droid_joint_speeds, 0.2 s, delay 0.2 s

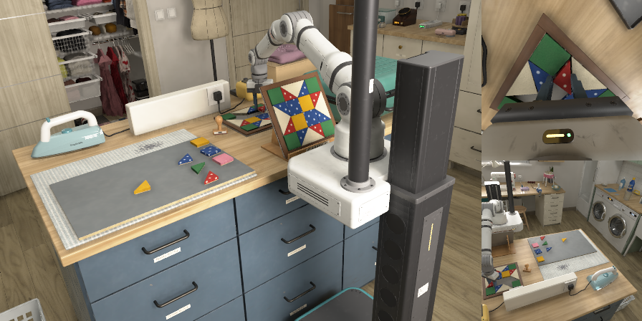R joints 11 62 60 0 58 34, 750 -137 24, 0 0 -100, -71 -70 0, 35. Torso joints 593. Base. Camera -754 918 683, 76 -47 -45, -55 -83 -8

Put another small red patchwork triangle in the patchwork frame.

[0.01, -0.01, 0.01, 0.00, 0.00, -0.01, 0.55, 0.000, 0.000, 0.000, 0.00]
